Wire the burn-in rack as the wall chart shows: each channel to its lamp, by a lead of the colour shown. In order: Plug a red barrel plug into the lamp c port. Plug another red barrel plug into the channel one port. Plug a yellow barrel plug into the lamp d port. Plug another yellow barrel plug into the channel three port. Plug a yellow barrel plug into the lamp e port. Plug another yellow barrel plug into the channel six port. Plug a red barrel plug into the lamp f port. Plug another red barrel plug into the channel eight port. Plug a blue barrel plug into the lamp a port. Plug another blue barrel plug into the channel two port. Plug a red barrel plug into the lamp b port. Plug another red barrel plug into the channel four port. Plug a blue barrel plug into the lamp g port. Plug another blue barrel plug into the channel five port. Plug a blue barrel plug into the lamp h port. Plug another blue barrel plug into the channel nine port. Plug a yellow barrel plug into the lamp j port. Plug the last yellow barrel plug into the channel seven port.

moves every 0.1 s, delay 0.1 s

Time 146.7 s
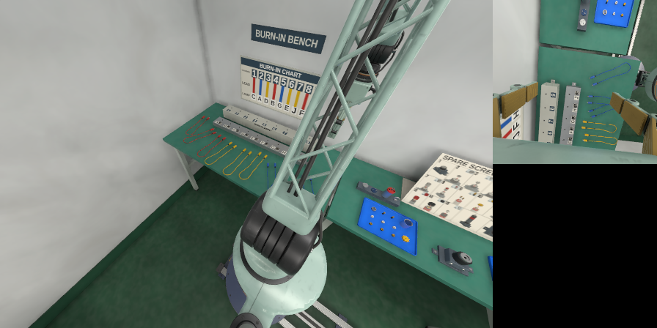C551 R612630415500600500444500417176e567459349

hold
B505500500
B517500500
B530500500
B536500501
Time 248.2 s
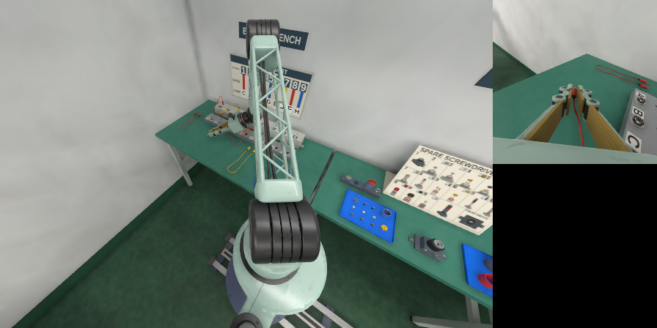C551 R442690480412547500499498600012e518539432

R537459501506496499500
R537460501508495498500
R538461502511493497500
R538462502513492496500
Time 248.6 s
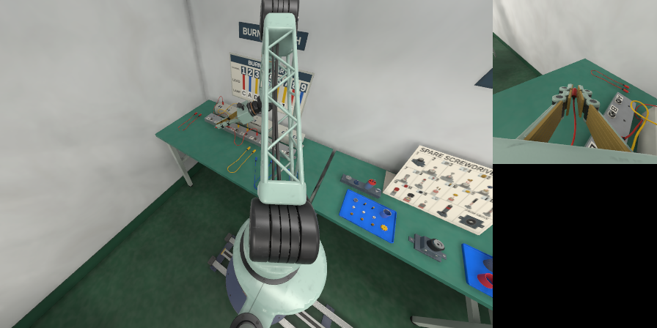C551 R458672481413550502495487599012e529523424

R536464502514492496500
R534467502515491495500
R531472501516490495500
R529476501516491495500
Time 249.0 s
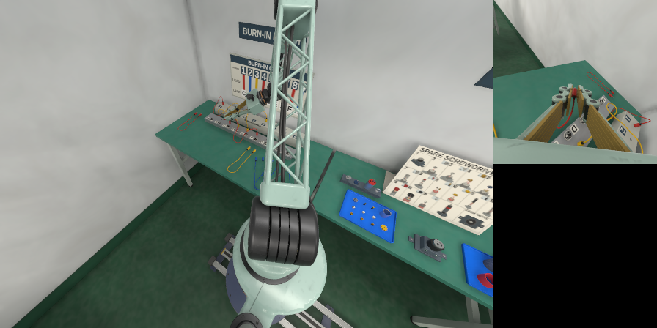C551 R473657481416555504482465592012e537509415

R528478502516491494500
R528479501515491493500
R528481501515491493500
R527482501515490494500
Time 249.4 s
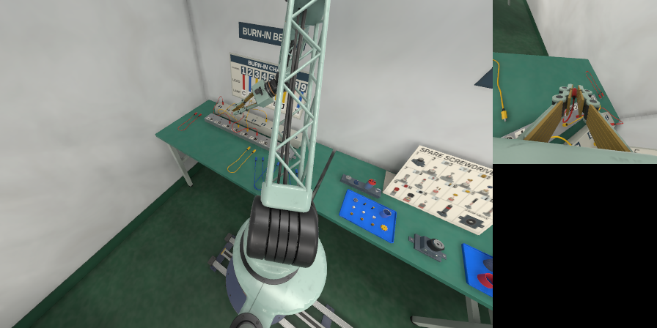C551 R486648482421560508467447578012e542499407

R527484502515490493500
R527485502514490493500
R526486502514490493500
R526488502514490493500
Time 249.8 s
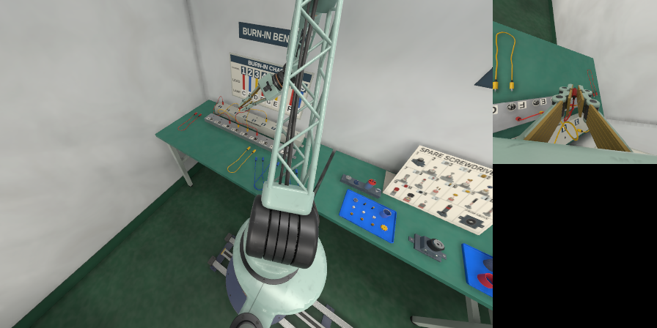C551 R498641482425565511451435558012e546492401

R526490501514490492500
R526491501514490492500
R526492501514490492500
R526494502513489492500
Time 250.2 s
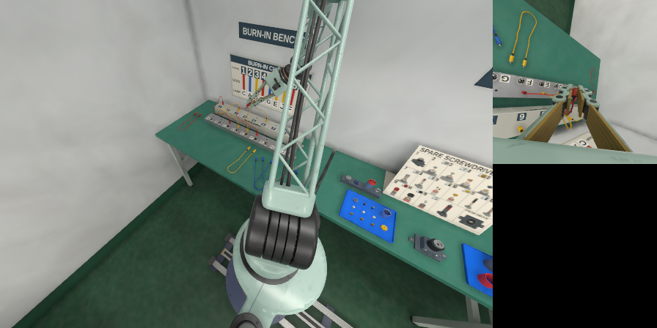C551 R511636483431571515435430531012e549487395

R525495501513489491500
R525497502513489491500
R525498501513489491500
R525499502512489491500
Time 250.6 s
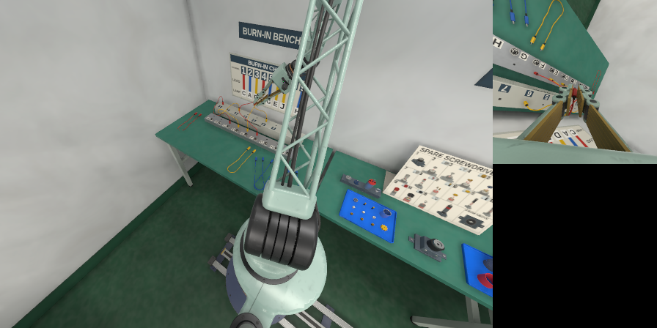C551 R521635484436575518425434508012e552484391

R524501501512489491500
R524503501512489490500
R524504501511489490500
R523505501511488490500
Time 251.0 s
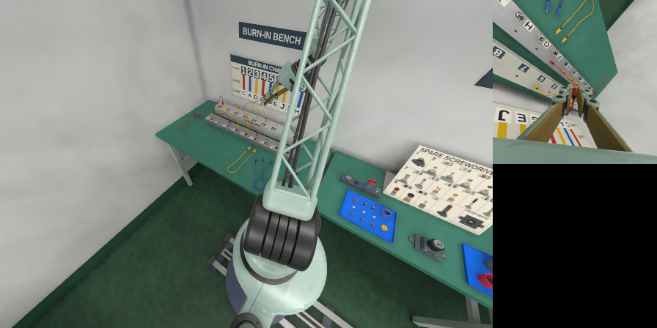C551 R533635484443579522418447480012e555482389

R523507502510488489500
R522508502510488489500
R522508501510488489500
R522510500510488489500
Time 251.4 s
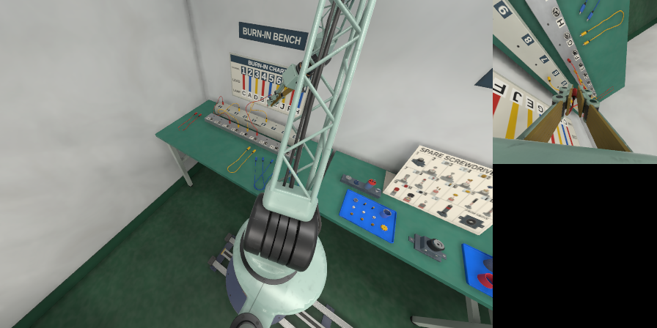C551 R542639485451583525417464456012e557482388

R522512501510488489500
R523515501509488489500
R526519500508488489500
R529523500508488489500
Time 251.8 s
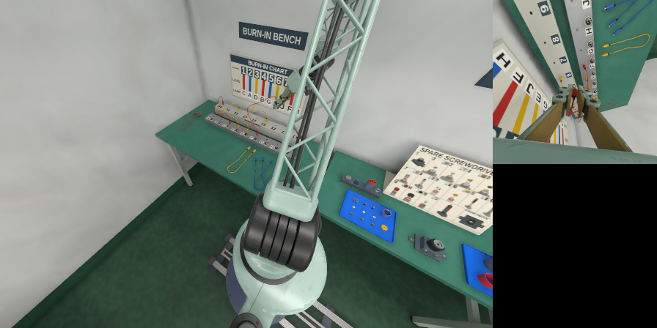C551 R553645485458586528424484437012e560483388

R532530501508489490500
R535537500506491491500
R534543499504494493500
R530544499
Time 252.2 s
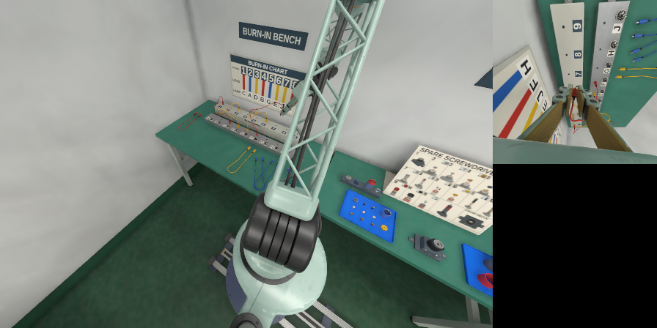C551 R565658485464588530433498426012e569492394

R523540498501500498500
R517533498
R511525497
R506518497
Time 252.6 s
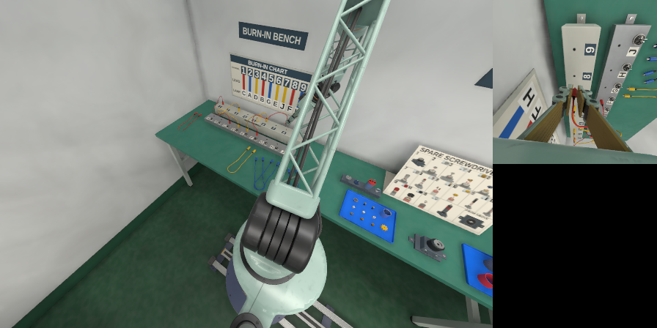C551 R575674484464588530434499425012e576503399

R503513498
R502507499
hold
hold
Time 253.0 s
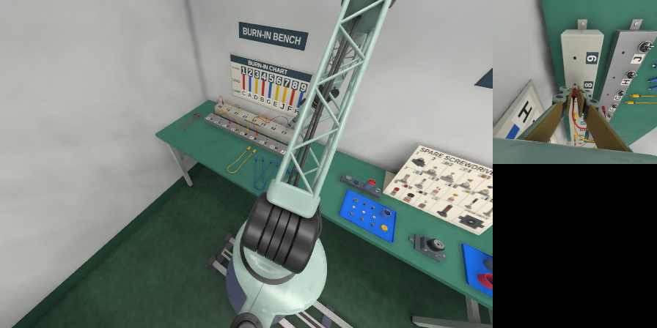C551 R576679483465589531434500425012e578505400

R500500500
hold
R500501500
R500503500501500500500
R501505500502500499500
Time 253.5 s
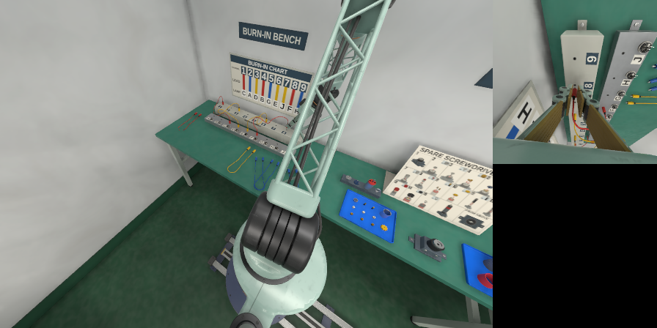C551 R576680483466589531434501425012e578505400

R501505500
R500505500
R500507500
R500508500
